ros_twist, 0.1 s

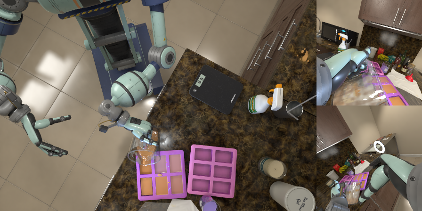R 547 -198 1198, 29 82 -49, 95 -31 4, 96, tips 15 -12 123, 21 106 124, 4 106 125, -13 107 122. L 671 52 1080, 84 6 -54, -11 -96 -27, 0, tips 54 -100 78, 22 -41 58, 5 -43 52, -12 -42 49. Camera 608 105 1921, -10 3 -99, 27 96 1

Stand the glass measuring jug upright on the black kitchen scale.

right_twist: {linear: {x: 0.000, y: 0.000, z: 0.000}, angular: {x: 0.00, y: 0.00, z: 0.00}}
right_gripper: {position: 0.096}
right_thumb: {thumb_x: 0.000, thumb_y: 0.000, thumb_z: 0.000}
right_index: {index_x: 0.000, index_y: 0.000, index_z: 0.000}
right_middle: {middle_x: 0.000, middle_y: 0.000, middle_z: 0.000}
right_ring: {ring_x: 0.000, ring_y: 0.000, ring_z: 0.000}
left_twist: {linear: {x: -0.029, y: 0.011, z: 0.010}, angular: {x: -0.10, y: -0.25, z: -0.01}}
left_gripper: {position: 0.000}
left_thumb: {thumb_x: 0.000, thumb_y: 0.000, thumb_z: 0.000}
left_index: {index_x: 0.000, index_y: 0.000, index_z: 0.000}
left_middle: {middle_x: 0.000, middle_y: 0.000, middle_z: 0.000}
left_ring: {ring_x: 0.000, ring_y: 0.000, ring_z: 0.000}
